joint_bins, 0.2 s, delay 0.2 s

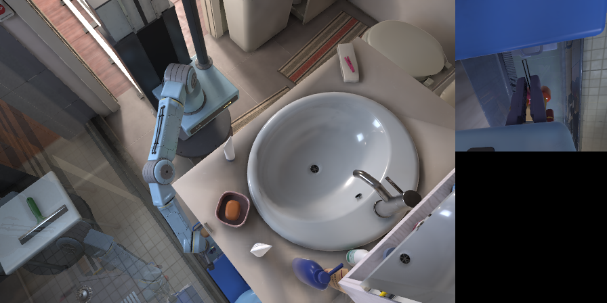R joints 52 89 38 56 -43 40 143, 646 -361 373, 33 13 -93, 4 -99 -12, 7. Torso joints 250. Camera 770 -231 1755, -31 16 -94, 64 77 -8

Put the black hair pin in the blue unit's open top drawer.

125 133 127 121 129 127 127 0 128
